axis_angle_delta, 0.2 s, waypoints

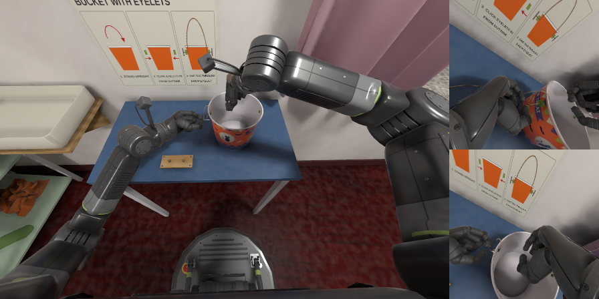R 543 -24 153, 3 21 -98, 100 1 3, 1, tips 18 35 107, 18 59 108, 6 44 74, -10 40 66, -22 39 59. L 537 59 88, 15 -95 -27, -93 -23 28, 4, tips 18 -33 106, 18 -60 108, 6 -44 66, -10 -42 59, -22 -40 54. Base. Head -2 47. Camera 159 -2 489, 54 -2 -84, -3 -100 1

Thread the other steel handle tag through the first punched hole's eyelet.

right position: 0.0 0.0 0.0; gripper: 0.1; thumb: 0.0 -0.1 0.0; index: 0.0 -0.1 0.0; middle: 0.0 0.0 0.0; ring: 0.0 0.0 0.0; little: 0.0 0.0 0.0
left position: 0.0 0.0 0.0; gripper: 1.4; thumb: 0.0 0.7 0.1; index: -0.1 -0.8 0.0; middle: 0.0 0.0 0.6; ring: 0.0 0.1 0.4; little: 0.1 0.0 0.4
base: 0.0 0.0 0.0
head: 0.0 -0.1
